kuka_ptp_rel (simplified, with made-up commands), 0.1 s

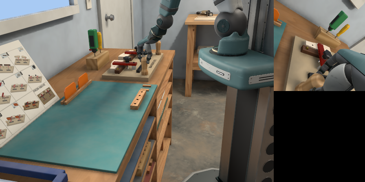R joints 61 20 139 -18 1, 291 -380 903, 2 -2 -100, 46 -89 3, 16, tips 12 26 125, 17 68 126, 6 45 69. Torso joints 635. Base. Camera 671 858 1284, -24 -89 -39, -96 27 -3

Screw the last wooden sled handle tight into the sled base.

GRIP(1.7)
SET_thumb({thumb_x -4.7, thumb_y -20.4, thumb_z 4.9})
SET_index({index_x -2.3, index_y 20.1, index_z 5.0})
